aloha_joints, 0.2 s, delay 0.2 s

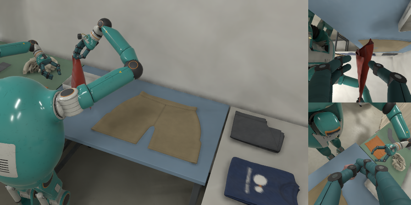R joints 100 70 -57 97 -42 86 -167, 396 -102 1207, -20 59 -78, 72 63 29, 0, tips 0 -5 146, 12 0 146, -12 5 149. L joints 77 53 -66 72 -32 81 0, 466 81 1007, -41 -79 -45, 89 -45 -2, 40, tips 0 29 145, 12 -28 147, -12 -28 147. Torso joints 478. Base. Camera -1027 -789 2093, 79 14 -60, 23 -97 9
[1.347, 0.921, -1.153, 1.259, -0.562, 1.417, -0.003, 0.32, 0.000, 0.029, 0.145, 0.012, -0.028, 0.147, -0.012, -0.028, 0.147, 1.745, 1.214, -0.991, 1.699, -0.742, 1.495, -2.920, 0.00, 0.000, -0.005, 0.146, 0.012, 0.000, 0.146, -0.012, 0.005, 0.149, 0.478, 0.000, 0.000, 0.000]

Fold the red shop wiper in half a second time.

[1.363, 0.851, -1.155, 1.170, -0.556, 1.485, -0.043, 0.32, 0.000, 0.029, 0.145, 0.012, -0.028, 0.147, -0.012, -0.029, 0.146, 1.703, 1.178, -0.936, 1.666, -0.740, 1.575, -2.991, 0.00, 0.000, 0.011, 0.138, 0.012, -0.009, 0.142, -0.012, -0.010, 0.141, 0.479, 0.000, 0.000, -0.001]
